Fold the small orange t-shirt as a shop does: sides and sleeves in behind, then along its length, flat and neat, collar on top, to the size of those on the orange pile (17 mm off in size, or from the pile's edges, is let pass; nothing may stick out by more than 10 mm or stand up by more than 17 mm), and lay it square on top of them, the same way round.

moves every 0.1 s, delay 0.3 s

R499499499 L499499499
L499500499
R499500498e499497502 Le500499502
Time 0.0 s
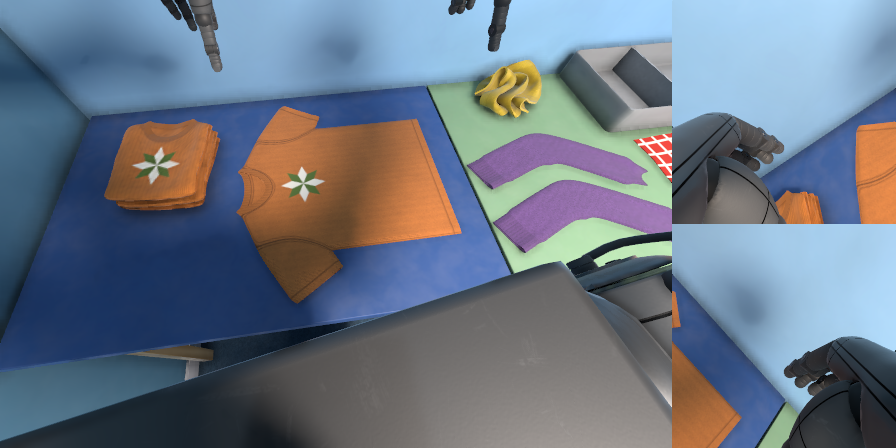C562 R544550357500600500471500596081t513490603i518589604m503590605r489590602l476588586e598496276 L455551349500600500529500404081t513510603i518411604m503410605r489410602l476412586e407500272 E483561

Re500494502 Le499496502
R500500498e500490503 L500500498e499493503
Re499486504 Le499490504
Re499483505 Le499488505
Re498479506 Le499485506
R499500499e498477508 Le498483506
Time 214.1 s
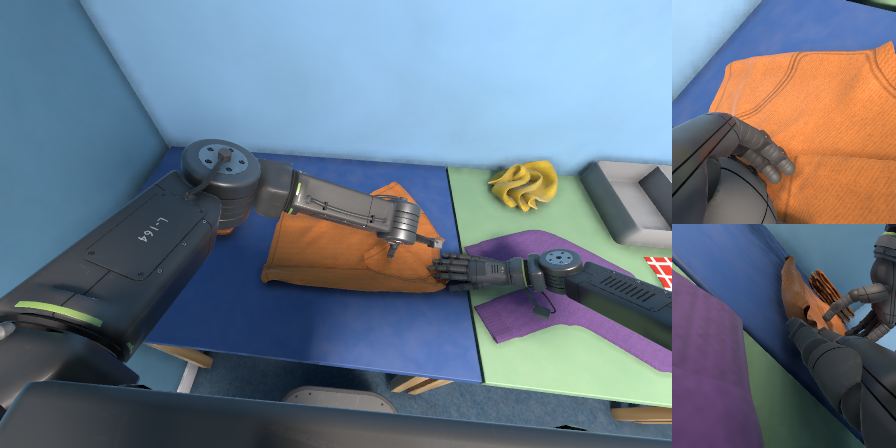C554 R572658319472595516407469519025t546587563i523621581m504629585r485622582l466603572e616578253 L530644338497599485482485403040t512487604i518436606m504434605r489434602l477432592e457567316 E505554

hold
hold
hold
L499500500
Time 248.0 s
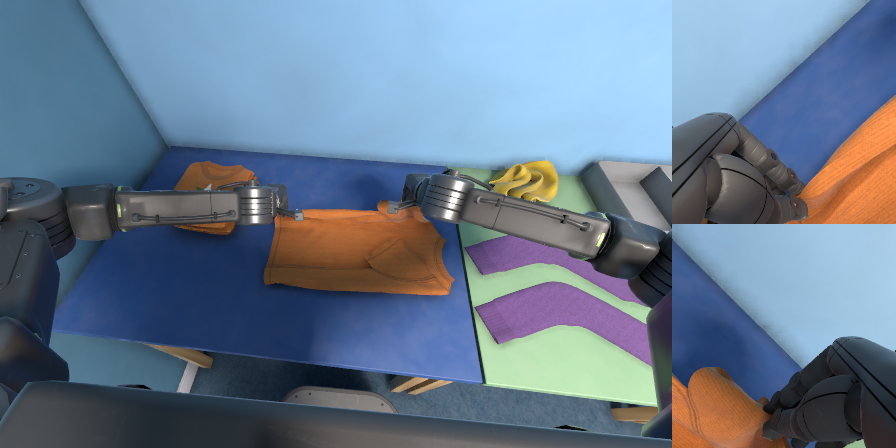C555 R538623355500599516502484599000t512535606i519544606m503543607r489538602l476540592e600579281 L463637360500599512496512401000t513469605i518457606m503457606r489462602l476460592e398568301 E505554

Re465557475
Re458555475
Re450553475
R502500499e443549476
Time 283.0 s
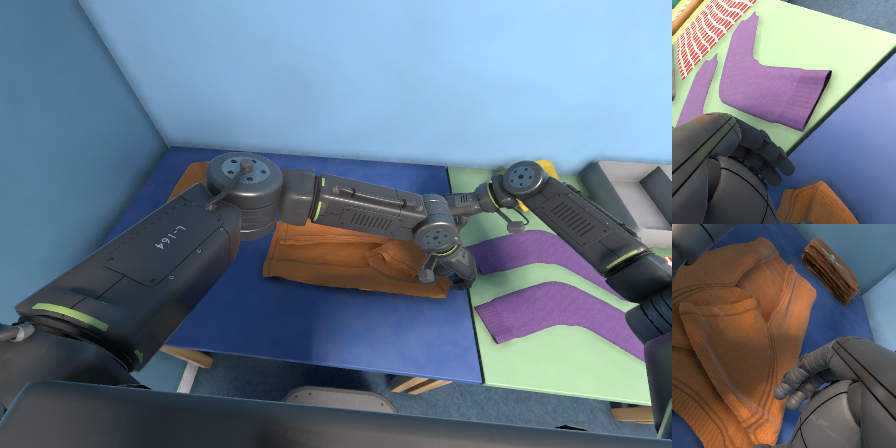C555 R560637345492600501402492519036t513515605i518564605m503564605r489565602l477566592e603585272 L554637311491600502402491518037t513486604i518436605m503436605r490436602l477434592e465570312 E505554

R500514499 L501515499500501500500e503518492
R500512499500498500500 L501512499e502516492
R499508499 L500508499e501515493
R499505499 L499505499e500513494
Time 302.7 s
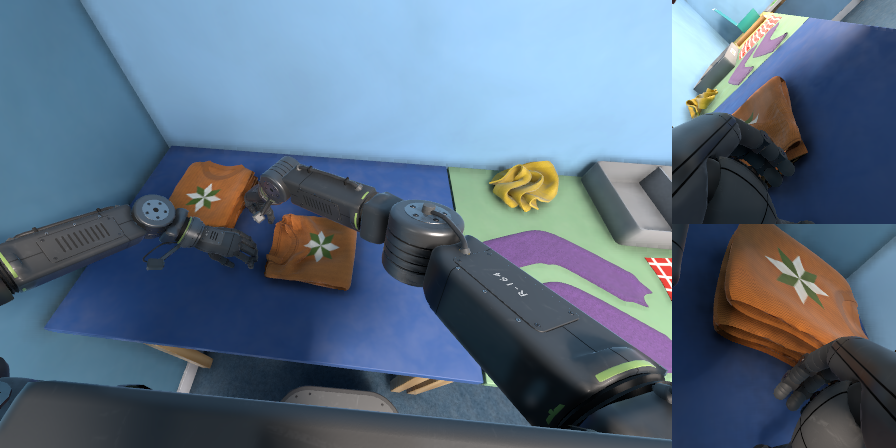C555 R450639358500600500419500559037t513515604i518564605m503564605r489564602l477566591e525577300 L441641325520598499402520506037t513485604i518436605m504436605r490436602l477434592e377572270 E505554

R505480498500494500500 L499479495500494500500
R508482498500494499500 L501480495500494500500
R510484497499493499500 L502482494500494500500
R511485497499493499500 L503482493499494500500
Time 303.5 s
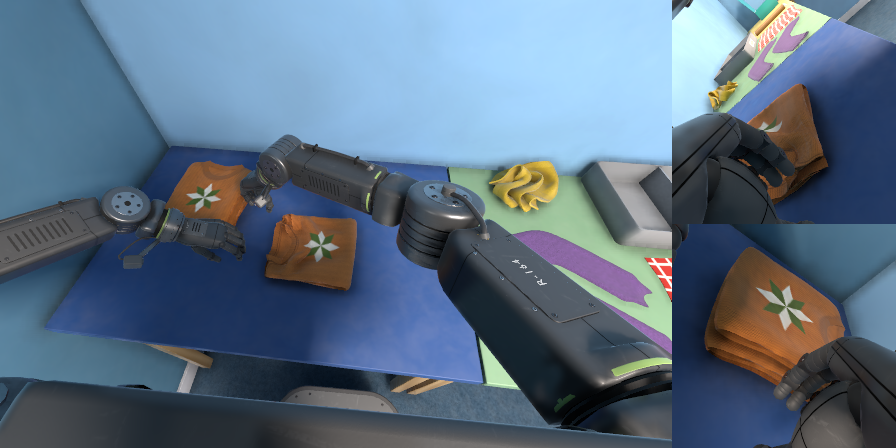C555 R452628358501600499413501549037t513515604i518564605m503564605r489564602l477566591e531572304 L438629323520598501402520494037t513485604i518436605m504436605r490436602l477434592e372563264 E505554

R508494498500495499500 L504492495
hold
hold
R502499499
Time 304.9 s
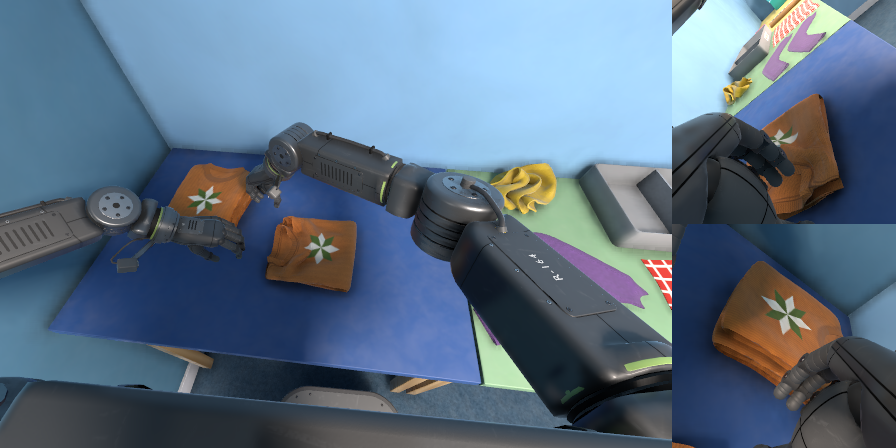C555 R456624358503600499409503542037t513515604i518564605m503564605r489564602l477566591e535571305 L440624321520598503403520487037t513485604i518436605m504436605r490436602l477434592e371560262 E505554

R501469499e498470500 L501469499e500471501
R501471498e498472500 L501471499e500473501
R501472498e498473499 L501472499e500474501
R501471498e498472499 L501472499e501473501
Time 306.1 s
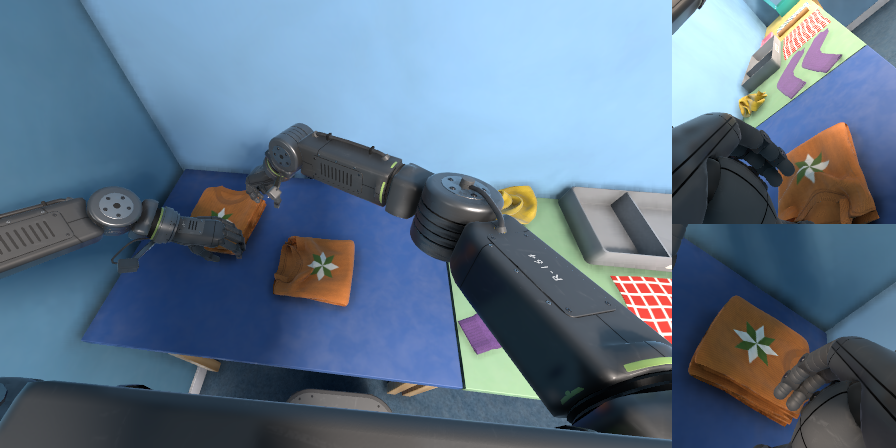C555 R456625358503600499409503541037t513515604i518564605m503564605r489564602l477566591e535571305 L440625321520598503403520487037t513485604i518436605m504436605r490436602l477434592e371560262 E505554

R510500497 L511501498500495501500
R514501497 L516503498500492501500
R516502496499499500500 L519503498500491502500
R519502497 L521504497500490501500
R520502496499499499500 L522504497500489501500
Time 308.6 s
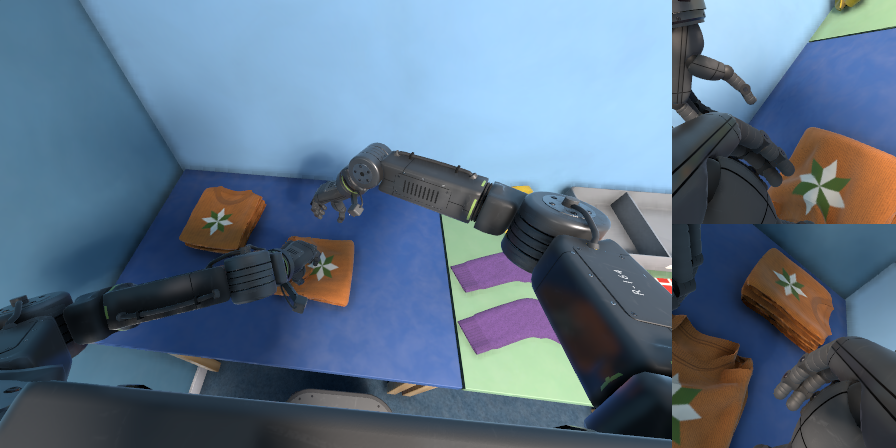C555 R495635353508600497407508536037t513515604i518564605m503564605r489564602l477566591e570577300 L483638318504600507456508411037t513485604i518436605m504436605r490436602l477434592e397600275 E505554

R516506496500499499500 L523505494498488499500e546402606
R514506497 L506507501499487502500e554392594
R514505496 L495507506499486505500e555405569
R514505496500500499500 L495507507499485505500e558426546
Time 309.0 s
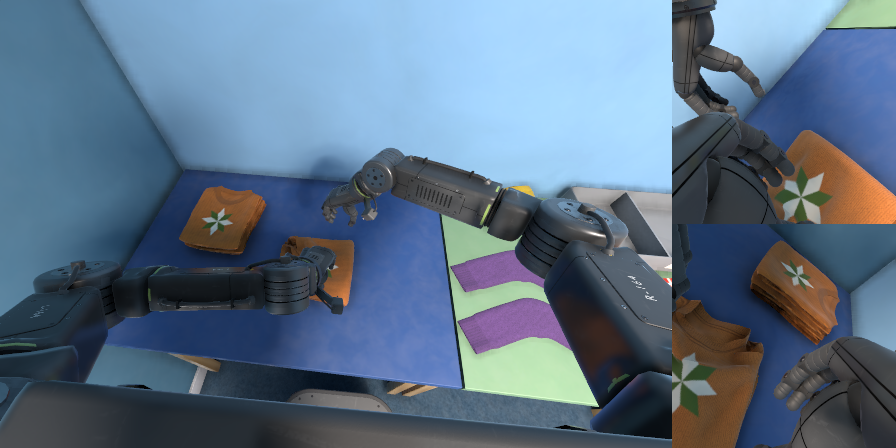C555 R501638352509600497407509535037t513515604i518564605m503564605r489564602l477566591e574578299 L494640316506600505470506405037t513485604i518436605m504436605r490436602l477434592e408590296 E505554

R517506494500499499500 L506506503498482503500e571443532
R521508493 L516507500497479502500e578454523
R525510493499499499500 L522508499497476502500e579466514
R526511493 L524508498496475501500e570477506
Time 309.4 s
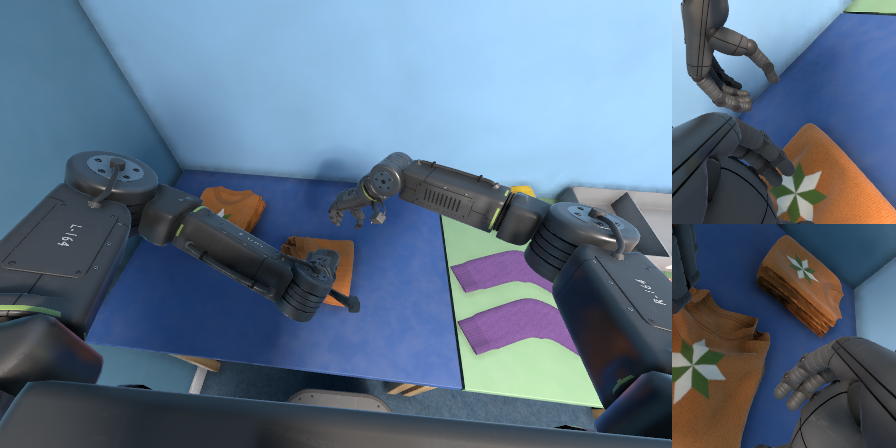C555 R505639351510599497407510534037t513515604i518564605m503564605r489564602l477566591e577578297 L493642317502600504484505401037t513485604i518436605m504436605r490436602l477434592e426565314 E505554

R525511493 L525508496496475501500e562487500
R523511492500500499500 L524508494496476500500e551493497
R522509491500500498500 L523507492496477499500e546498494
R521509489 L522507490496477499500e540500493
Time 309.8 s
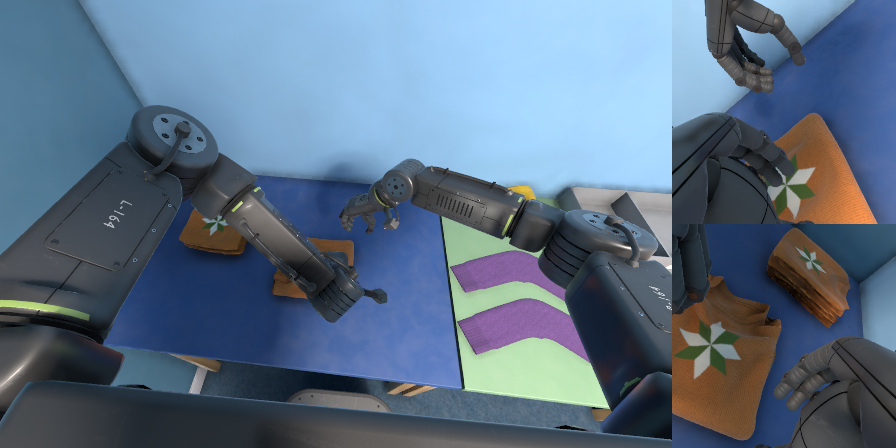C555 R512643349510599496406511534037t513515604i518564605m503564605r489564602l477566591e581579294 L500645317500600501509501400037t513485604i518436605m504436605r490436602l477434592e448556318 E505554

R520509488 L520507489495478498500e533502493
R519509487 L519507489495478498500e528503493
R517509486499499499500 L518506489495479498500e523507493
R516508486 L517506489496480498500e521506493
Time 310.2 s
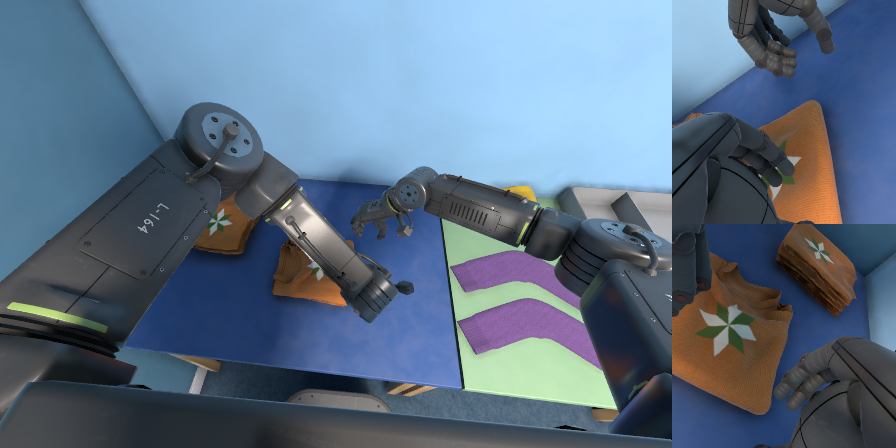C555 R519646346512599496407512534037t513515604i518564605m503564605r489564602l477566591e587580291 L507648314501600497533496406037t513485604i518436605m504436605r490436602l477434592e461555316 E505554

R515508485 L516505489496481498500e519507493
R514507485500500499500 L514505490497481497500e518507493
R513507485 L513504490497482497500e514507494
R511506486500500498500 L512504490497484497500e513508494
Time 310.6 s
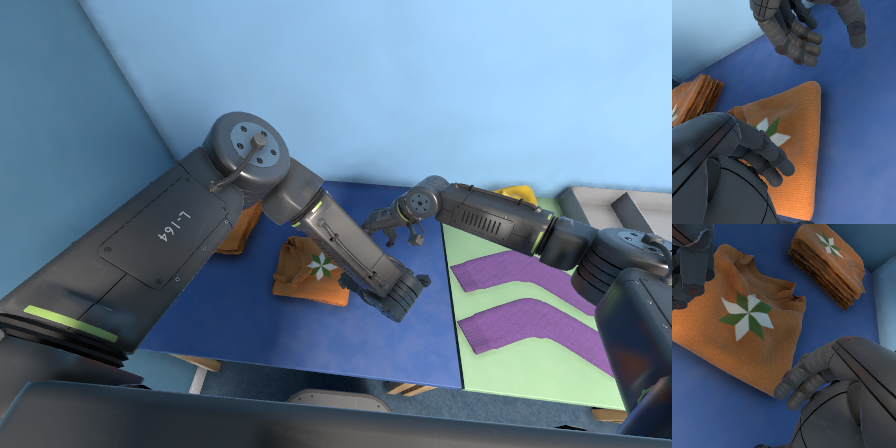C555 R525649342512599495406513533037t513515604i518564605m503564605r489564602l477566591e591580288 L512650311504600492553491415037t513485604i518436605m504436605r490436602l477434592e468557314 E505554

R510505488 L511504491497485498500e510507495
R508504489 L509503492498488498500e507507496
L506502494498491498500e506505497
hold
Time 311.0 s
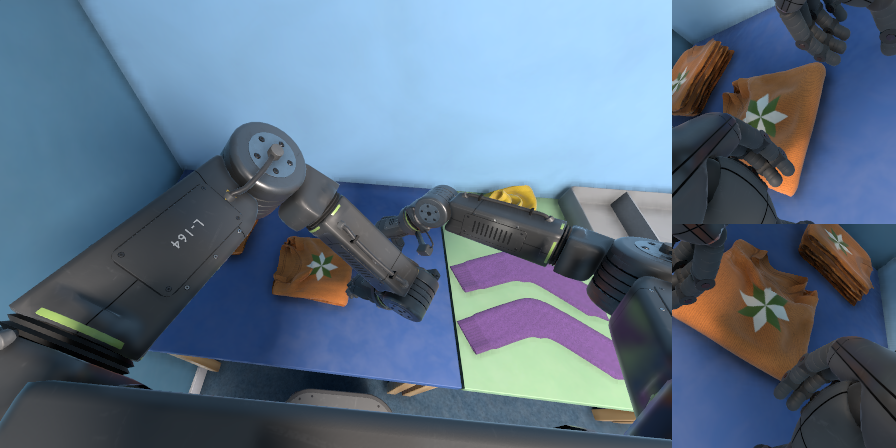C555 R528651338514599496407514533037t513515604i518564605m503564605r489564602l477566591e594581285 L517651308509599490567487427037t513485604i518436605m504436605r490436602l477434592e472559312 E505554

hold
L499500499500500500500
R499500499
hold
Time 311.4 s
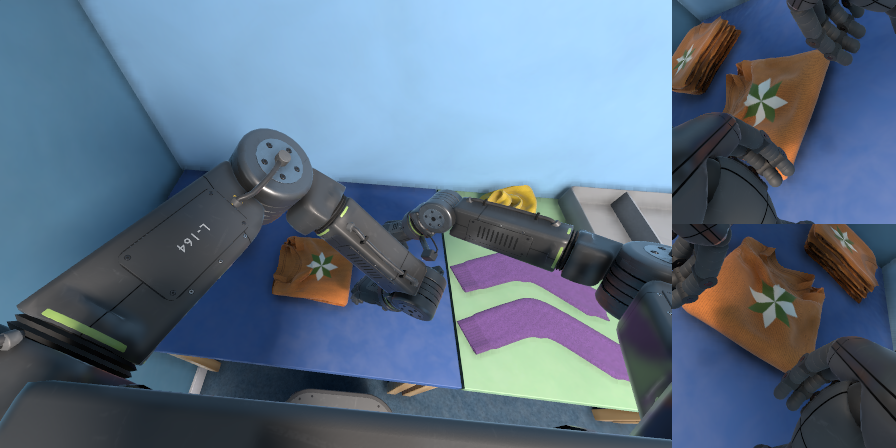C555 R530652336514599495407515533037t513515604i518564605m503564605r489564602l477566591e596581284 L519652307511599489572485432037t513485604i518436605m504436605r490436602l477434592e473560311 E505554

L499499499
hold
R498499499 L498499499
L497499499
hold
R498500499
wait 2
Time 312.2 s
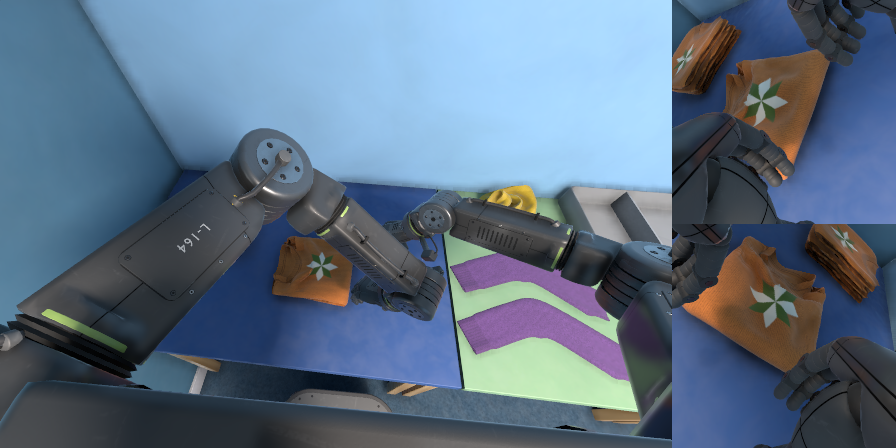C555 R530652336514599495407515533037t513515604i518564605m503564605r489564602l477566591e595581284 L518652307510599489572485432037t513485604i518436605m504436605r490436602l477434592e473560311 E505554

R499499499
hold
B502504507
B507513522
B513524541
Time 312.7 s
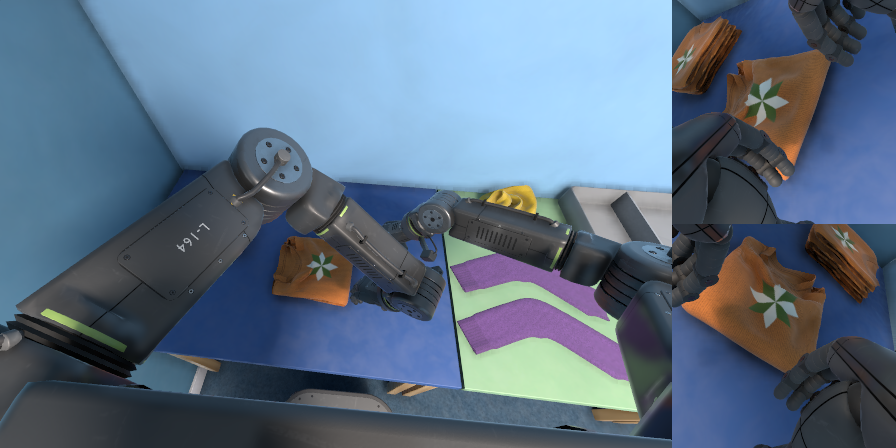C555 R530652336514599495407515533037t513515604i518564605m503564605r489564602l477566591e595581284 L518652307510599489572485432037t513485604i518436605m504436605r490436602l477434592e473560311 E505554

B518533556
B520538563
B520538562
B517532553
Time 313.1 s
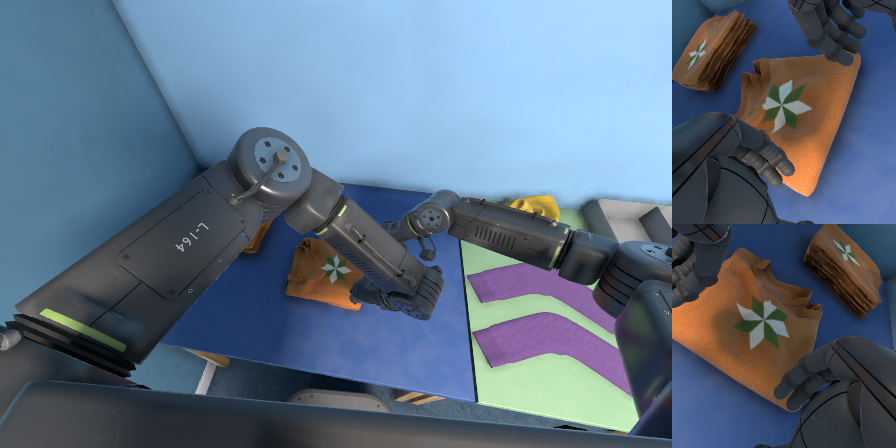C554 R528652337514599495407514533037t513515604i518564605m503564605r489564602l477566591e593581285 L517652308510599489572485432037t513485604i518436605m504436605r490436602l477434592e471560313 E505554

B512522538
B505510519
hold
hold
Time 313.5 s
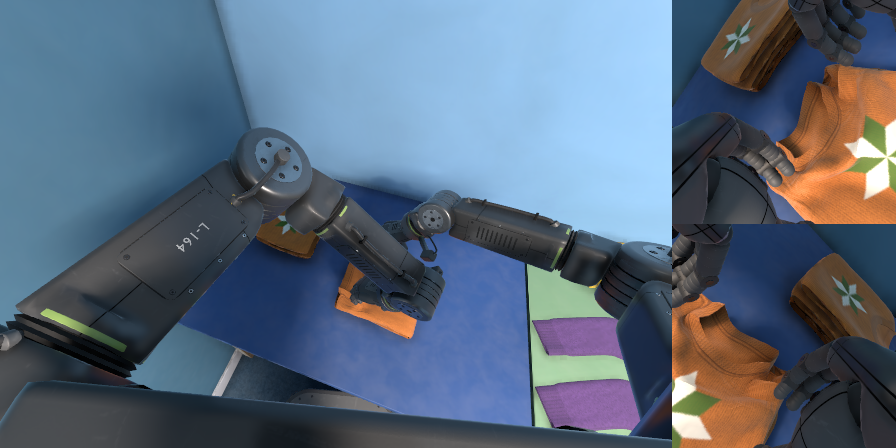C555 R531652336515599495407516533037t513515604i518564605m503564605r489564602l477566591e598581282 L519652306511599489572484432037t513485604i518436605m504436605r490436602l477434592e476560310 E505554

hold
hold
hold
hold
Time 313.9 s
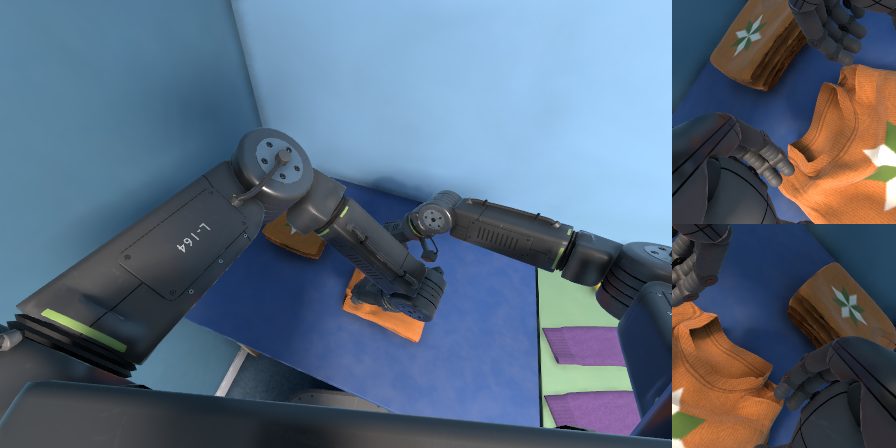C554 R529652337514599496407515533037t513515604i518564605m503564605r489564602l477566591e594581284 L518652307510599489572485432037t513485604i518436605m504436605r490436602l477434592e472560312 E505554

hold
hold
hold
hold
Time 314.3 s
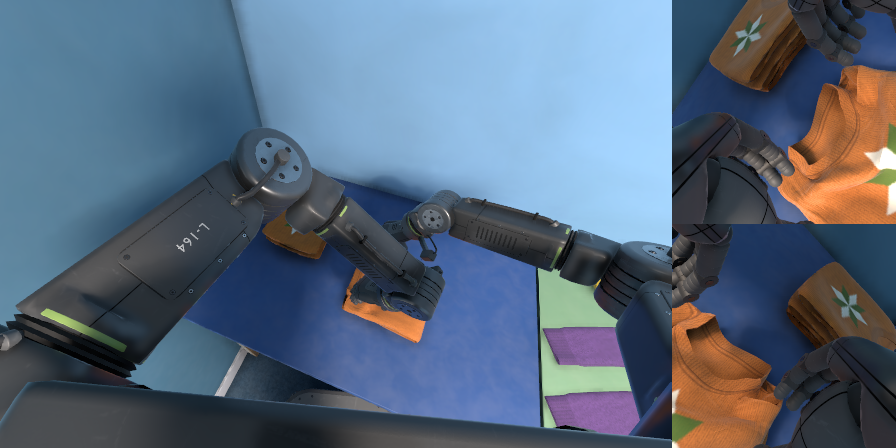C555 R530652336514599495407515533037t513515604i518564605m503564605r489564602l477566591e596581283 L518652307511599489572485432037t513485604i518436605m504436605r490436602l477434592e474560311 E505554

hold
hold
hold
R501501498499500499500
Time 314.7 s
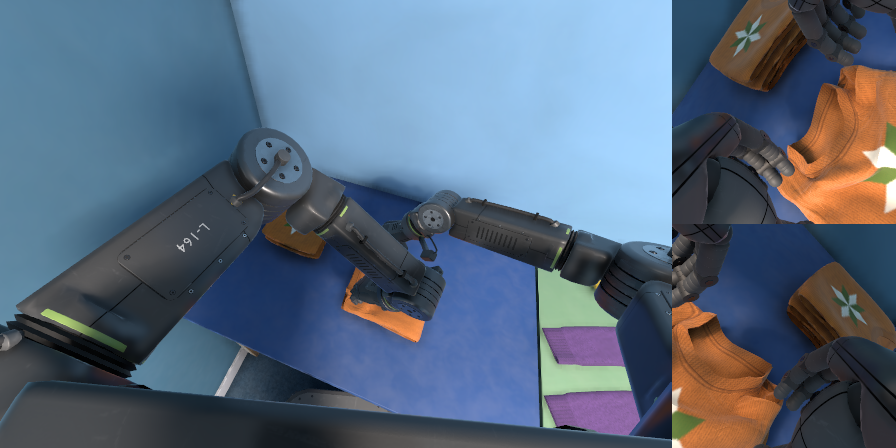C555 R530652336514599495407515533037t513515604i518564605m503564605r489564602l477566591e595581284 L518652307510599489572485432037t513485604i518436605m504436605r490436602l477434592e473560311 E505554

R503503497497500498500
R505505496496501497500
R506506496495501497500
R506507496495501497500
R506509496495501497500
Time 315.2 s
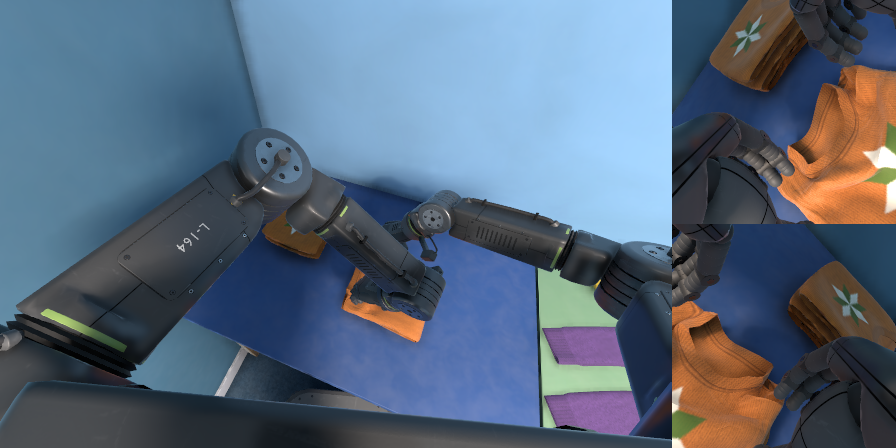C555 R530653336515599494407516533037t513515604i518564605m503564605r489564602l477566591e595581284 L518652307510599489572485432037t513485604i518436605m504436605r490436602l477434592e473560311 E505554

R506510496495501497500
R505511496496501497500
R503512497497501497500
R501513498498500498500
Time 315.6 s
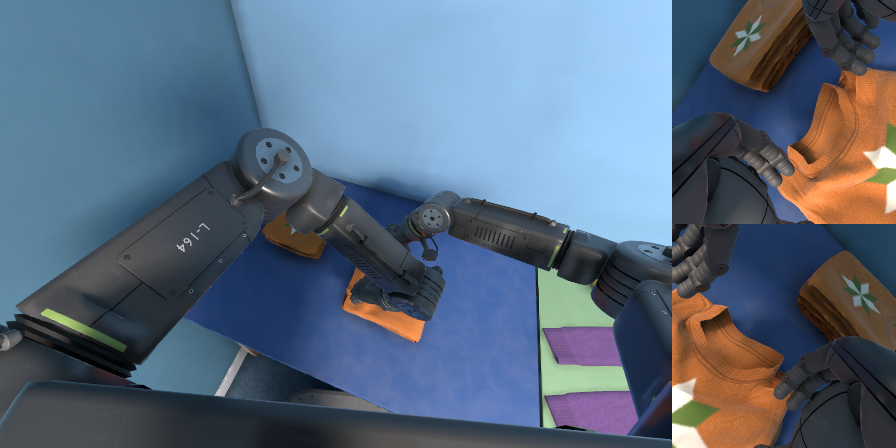C555 R533655335518598488408521533037t513515604i518564605m503564605r489564602l477566591e594581284 L518652307510599489572485432037t513485604i518436605m504436605r490436602l477434592e473560311 E505554

R499516499
R498517500
R496516500
R494512501
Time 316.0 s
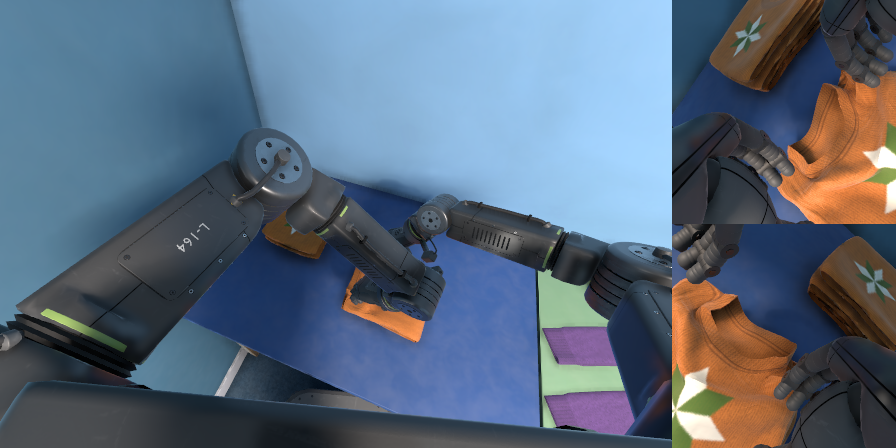C555 R534659334520597485409524532037t513515604i518564605m503564605r489564602l477566591e592583285 L518652307510599489572485432037t513485604i518436605m504436605r490436602l477434592e473560311 E505554

R489508503
R486504505
R482502507
R481501507
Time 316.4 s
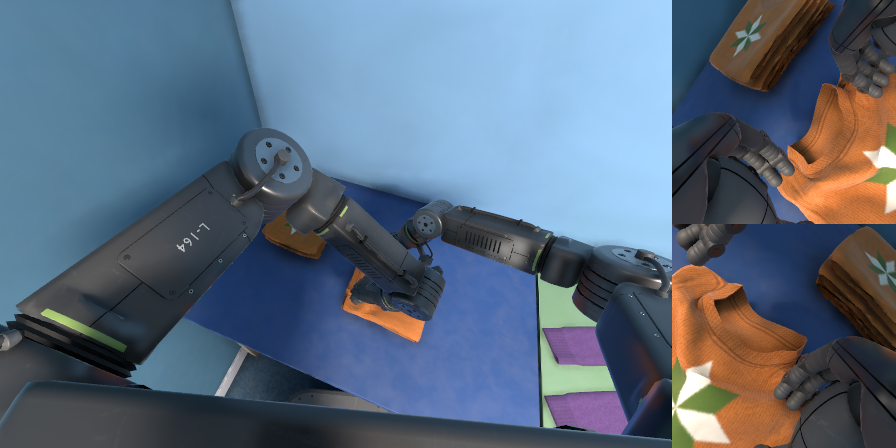C555 R533664335520597484409525532037t513515604i518564605m503564605r489564602l477566591e590586285 L518652307510599489572485432037t513485604i518436605m504436605r490436602l477434592e473560311 E505554

R480500507
R481500507
R482500507
R483500507
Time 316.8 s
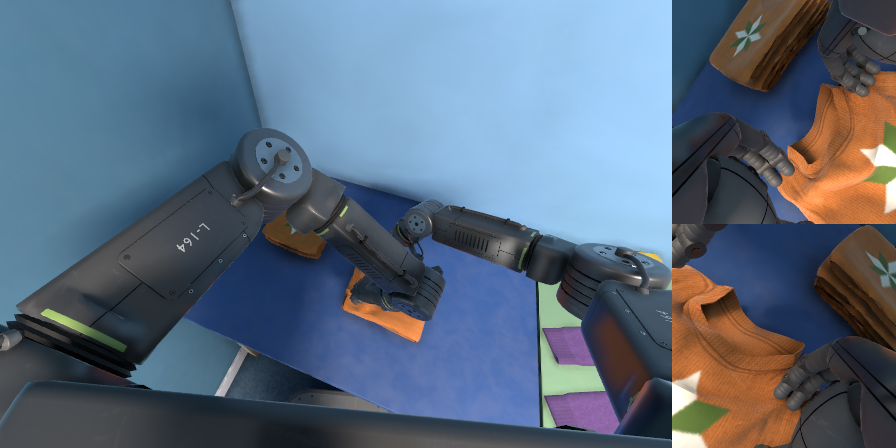C555 R528665337521597484409525532037t513515604i518564605m503564605r489564602l477566591e585587288 L518652307510599489572485432037t513485604i518436605m504436605r490436602l477434592e473560311 E505554

R483499507
R483499507
R483499506
R483499505
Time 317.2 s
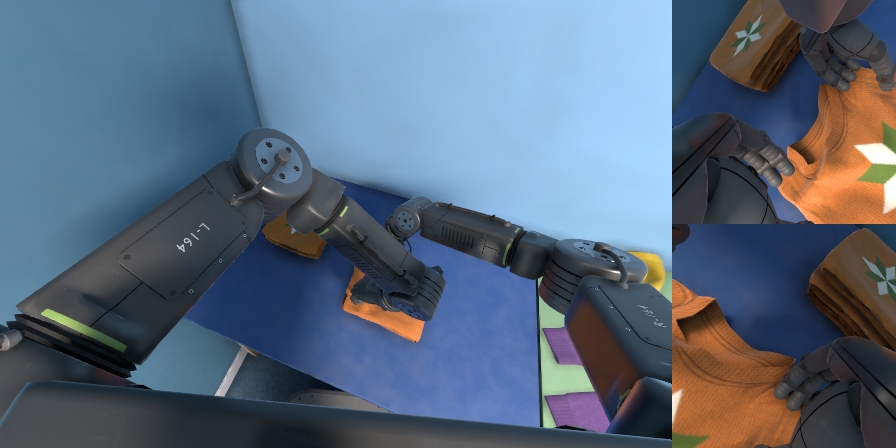C555 R523665339521597484409525532037t513515604i518564605m503564605r489564602l477566591e580588290 L518652307510599489572485432037t513485604i518436605m504436605r490436602l477434592e473560311 E505554

R485499505
R486499504
R488498504
R489497503e490497506
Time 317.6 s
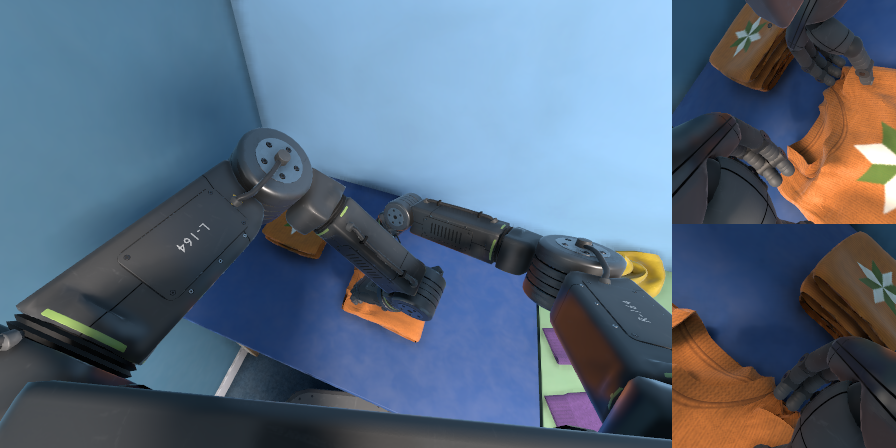C555 R518665342521597484409525532037t513515604i518564605m503564605r489564602l477566591e576588292 L518652307510599489572485432037t513485604i518436605m504436605r490436602l477434592e473560311 E505554

R491495502
R493494502
R495494501
hold
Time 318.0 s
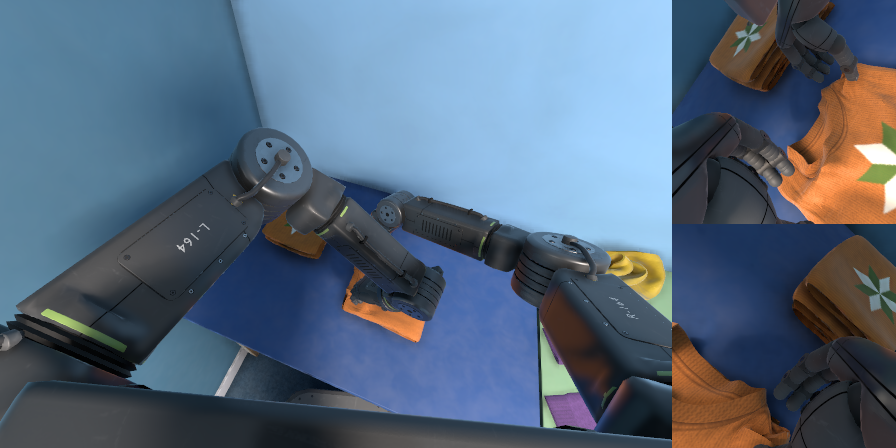C555 R515665343521597485409525532037t513515604i518564605m503564605r489564602l477566591e573588294 L518652307510599489572485432037t513485604i518436605m504436605r490436602l477434592e473560311 E505554

hold
hold
hold
R501499498500500501500
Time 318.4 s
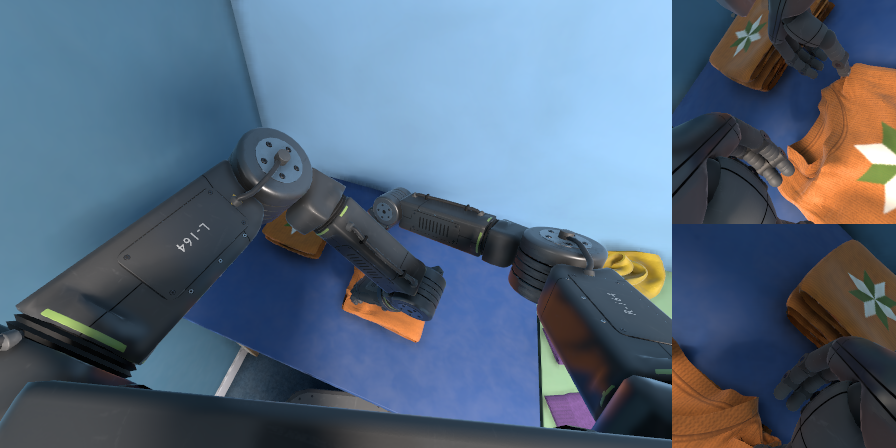C555 R513663344521597485409525532037t513515604i518564605m503564605r489564602l477566591e572587294 L518652307510599489572485432037t513485604i518436605m504436605r490436602l477434592e473560311 E505554

R504498497501500502500
R506497496501500504500
R508497495502500505500
R510497495502500506500
R511498494503500506500
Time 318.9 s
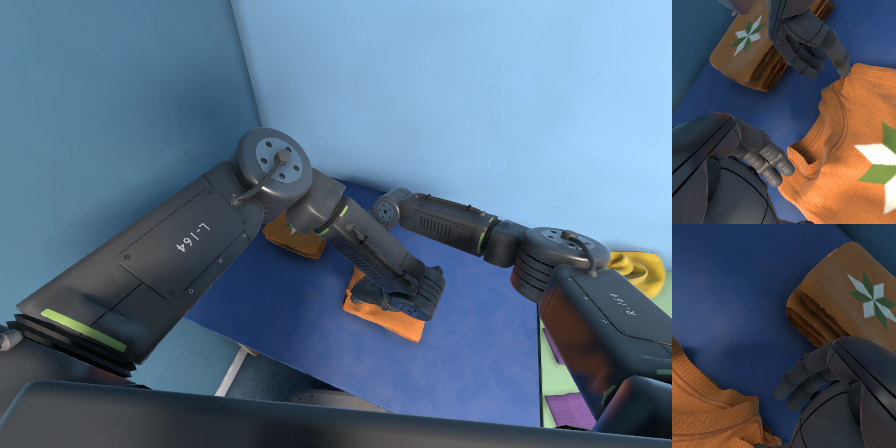C555 R514663343519597485408523532037t513515604i518564605m503564605r489564602l477566591e574587294 L518652307511599489572485432037t513485604i518436605m504436605r490436602l477434592e474560311 E505554

R511499494503500507500
R511500494503500508500
R511501494503500509500
R511503495503500509500
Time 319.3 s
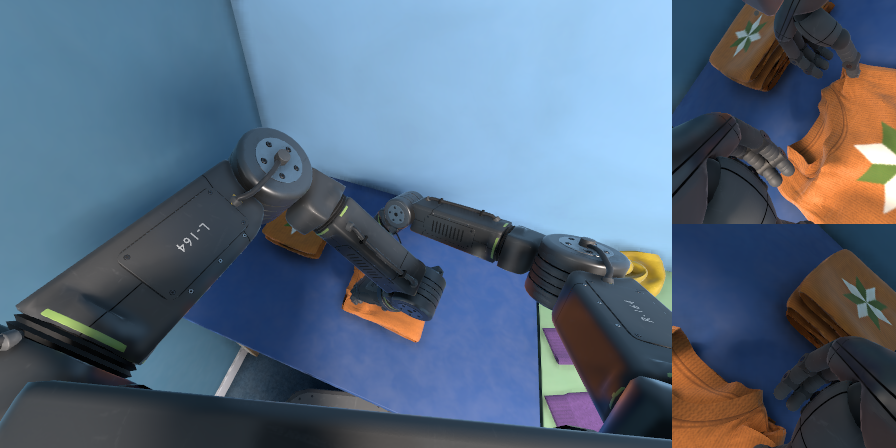C555 R517663342513598488407516533037t513515604i518564605m503564605r489564602l477566591e580588290 L518652307511599489572485432037t513485604i518436605m504436605r490436602l477434592e473560311 E505554

R510506495502501508500
R507508496502501507500
R505510497502500505500
R502509498
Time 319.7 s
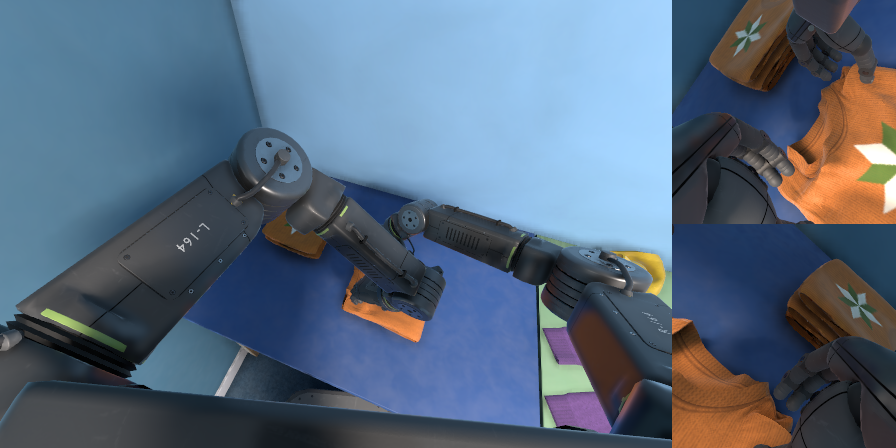C555 R520663341503600491406506533037t513515604i518564605m503564605r489564602l477566591e584590286 L518652307510599489572485432037t513485604i518436605m504436605r490436602l477434592e473560311 E505554

R500509498
R499508499
R499506499
hold
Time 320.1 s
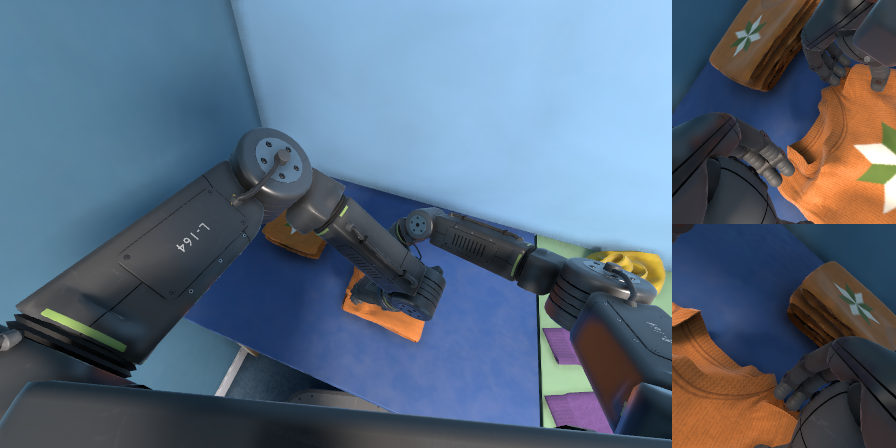C555 R521666340499600492406501533037t513515604i518564605m503564605r489564602l477566591e585592284 L518652307510599489572485432037t513485604i518436605m504436605r490436602l477434592e473560311 E505554

R499501499
hold
hold
hold
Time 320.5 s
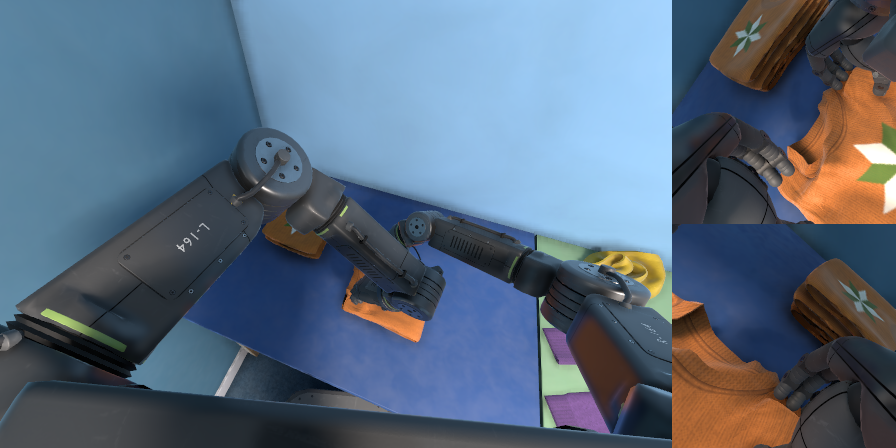C555 R521668340499600492406501533037t513515604i518564605m503564605r489564602l477566591e584593284 L518652307510599489572485432037t513485604i518436605m504436605r490436602l477434592e473560311 E505554

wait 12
R499500499500500499500
R499501499499500497500
hold
R499501499499500497500
R498501499
hold
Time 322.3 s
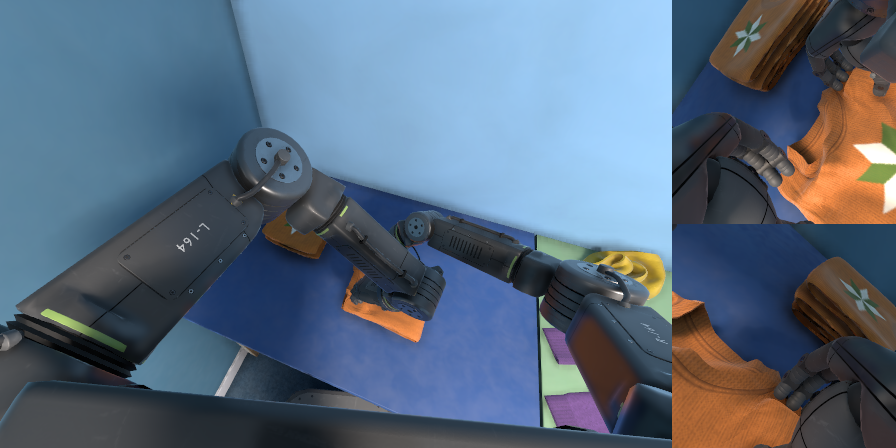C555 R521668340501600492406503533037t513515604i518564605m503564605r489564602l477566591e584593284 L518652307510599489572485432037t513485604i518436605m504436605r490436602l477434592e473560311 E505554

hold
hold
hold
Rt500497500i500503500m500504500r500504500l500504500
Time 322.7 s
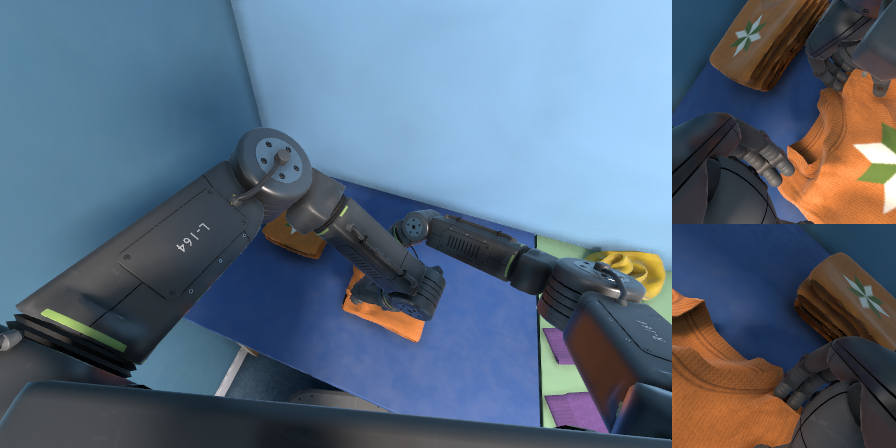C555 R521669340502600491406505533037t513515604i518564605m503564605r489564602l477566591e583593285 L518652307510599489572485432037t513485604i518436605m504436605r490436602l477434592e473560311 E505554

R497500500t500491500i500509500m501511500r500510500l500509500
R496500500t500487500i500513500m501517500r500514500l501510500
R495500500m501516499
R495500500500500499500m500506500
R495500501499500497500m499499500l500503499
R495501501499500496500
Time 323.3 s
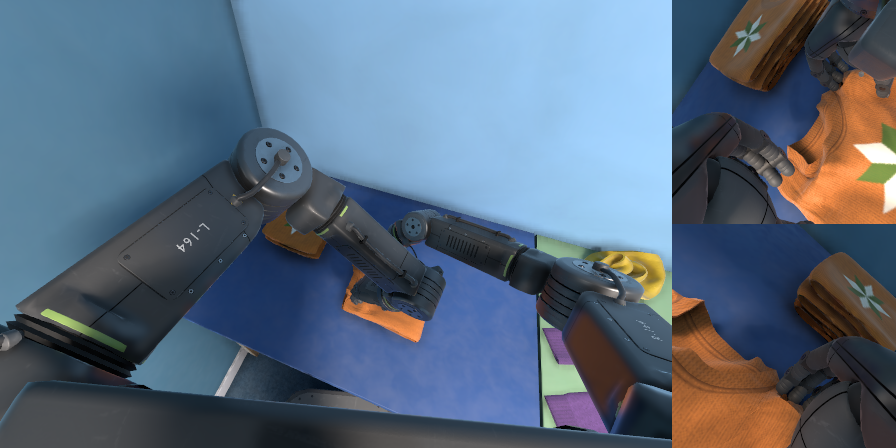C555 R521669340502600491406505533058t513505604i518575605m504577605r489575603l477576591e582593285 L518652307510599489572485432037t513485604i518436605m504436605r490436602l477434592e473560311 E505554

R495501501498500495500m500497500
R494501501498500495500
R495501500
hold
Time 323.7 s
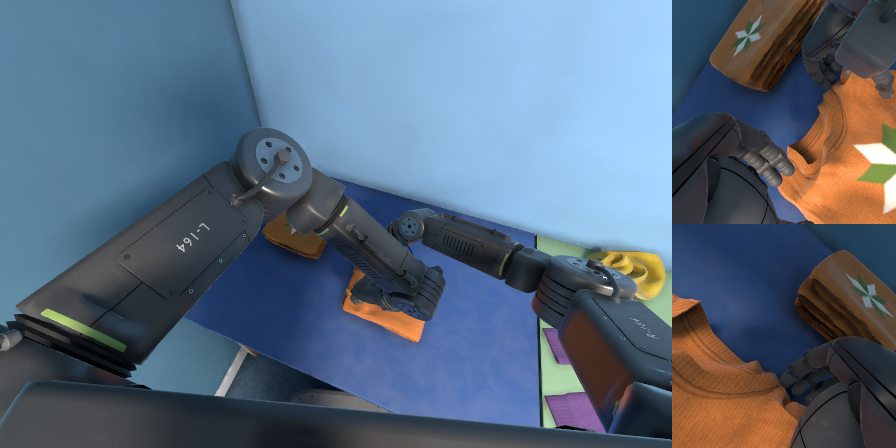C555 R520670341505599490406508533064t513501604i518577605m503579605r489578602l477579590e580593286 L518652307510599489572485432037t513485604i518436605m504436605r490436602l477434592e473560311 E505554

R497500499
R498499499500500499500
hold
hold
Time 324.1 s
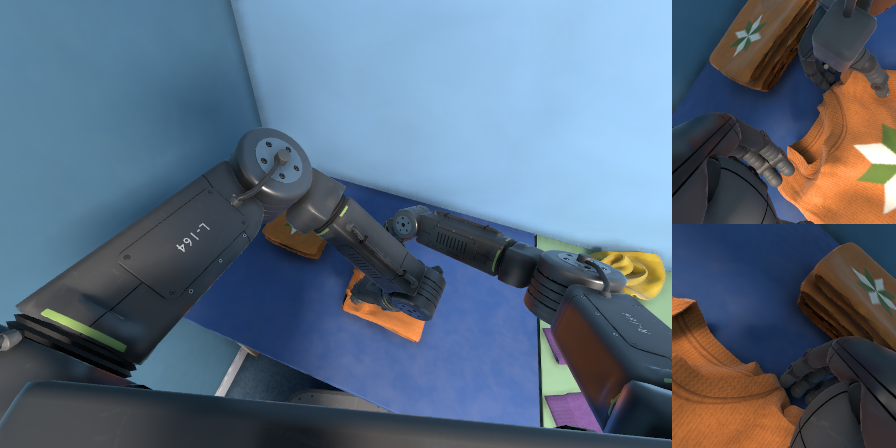C555 R519670341508599489406512533064t513501604i518577605m504577605r489578602l477579590e579592288 L518652307510599489572485432037t513485604i518436605m504436605r490436602l477434592e473560311 E505554

hold
hold
hold
hold
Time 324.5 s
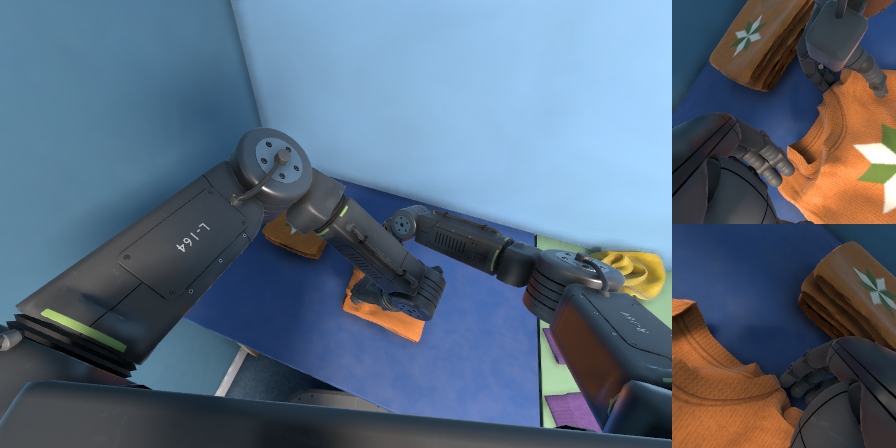C555 R518670341509599489406512533064t513501604i518577605m504577605r489578602l477579590e578592288 L518652307510599489572485432037t513485604i518436605m504436605r490436602l477434592e473560311 E505554

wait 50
Rt500499500i500501500m500501500r500501500l500501500 L496501501t500503500i500497500m500497500r500497500l500497500
R499499499501500501500t500494500i500506500m500506500r500506500l500505498 L493502502501500499500t500508500i500491500m500491500r500491500l500491500
L490504504502500499500t500513500i500486500m500486500r500486500l500489499e490506503
R499499499501499501500 L488505504502500498500t500517500i500484500m500483500r500483500l500488497e487507504
R499499499500499501500 L487506505502499498500t500514500i500488500m500487500r500487500l500492497e485509504
R499499499500499501500 L487507505502500498500t500508500i500493500l500493497e485508504
L486508506503499498500e486510503
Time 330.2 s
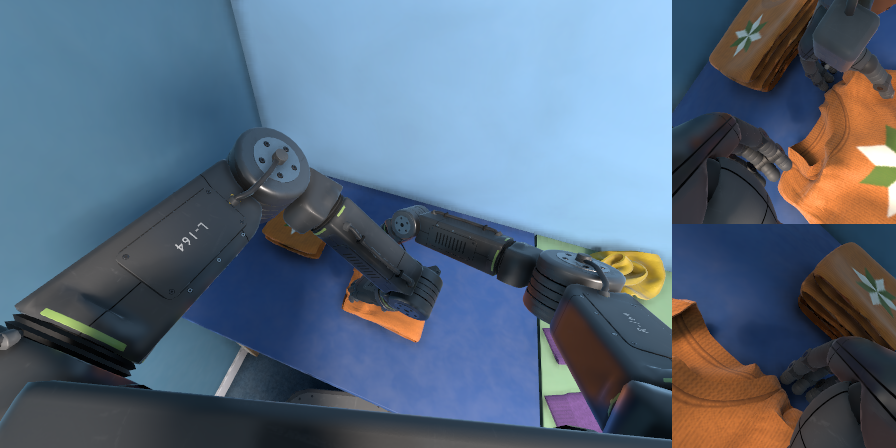C555 R518670341508599489406511533075t513496604i518583605m504583605r489584603l477583588e579593288 L516652308511599490572485432057t513495605i518425606m503425605r490425602l477424591e471561312 E505554

R499499499500499501500 L487510506e484510503
L487511506503500498500e485512502
L488512506e486513501
R499500499 L489512505502500498500e486512501
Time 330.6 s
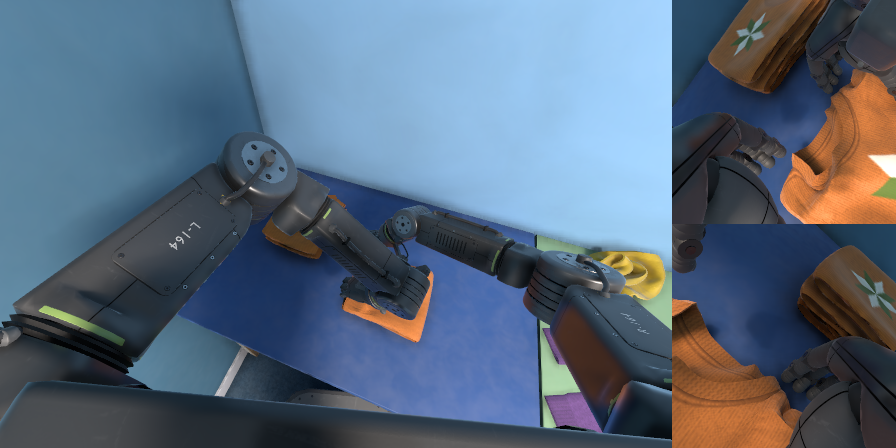C555 R518670341507599489406510532076t513495604i518583605m504583605r489584602l477583588e579593287 L513655310513599493572485432078t513506605i518415606m503415605r490415602l477416588e467564313 E505554

R499501499500500499500 L490513505e488513500
L492513504e490514499
R500501499500500498500 L493514503e491516498
L495514503e492516497
